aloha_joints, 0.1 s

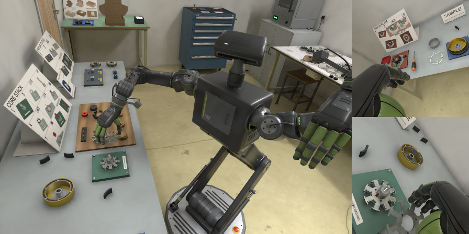R joints 61 71 -53 123 64 -74 40, 454 -279 93, -1 0 -100, 99 16 -1, 76, tips 15 2 125, 21 92 125, 4 92 126, -13 87 122, -27 86 110. L joints 30 124 17 97 124 -93 15, 281 403 438, 0 0 -100, -100 0 0, 96, tips 15 12 123, 21 -106 124, 4 -106 125, -13 -107 122, -28 -104 102. Torso joints 345. Base. Camera 804 495 774, -57 -60 -56, -76 65 7
[0.531, 2.163, 0.289, 1.699, 2.173, -1.624, 0.268, 1.00, 0.015, 0.012, 0.123, 0.021, -0.106, 0.124, 0.004, -0.106, 0.125, -0.013, -0.107, 0.122, -0.028, -0.104, 0.102, 1.068, 1.234, -0.932, 2.143, 1.117, -1.291, 0.705, 0.79, 0.015, 0.002, 0.125, 0.021, 0.092, 0.125, 0.004, 0.092, 0.126, -0.013, 0.087, 0.122, -0.027, 0.086, 0.110, 0.345, 0.000, 0.000, 0.000]

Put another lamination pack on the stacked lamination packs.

[0.530, 2.164, 0.290, 1.697, 2.174, -1.624, 0.267, 1.00, 0.015, 0.012, 0.123, 0.021, -0.106, 0.124, 0.004, -0.106, 0.125, -0.013, -0.107, 0.122, -0.028, -0.104, 0.102, 1.121, 1.054, -0.963, 2.035, 1.107, -1.313, 0.605, 0.63, 0.016, 0.019, 0.125, 0.021, 0.083, 0.126, 0.004, 0.085, 0.125, -0.013, 0.086, 0.122, -0.027, 0.089, 0.109, 0.345, 0.000, 0.000, 0.000]
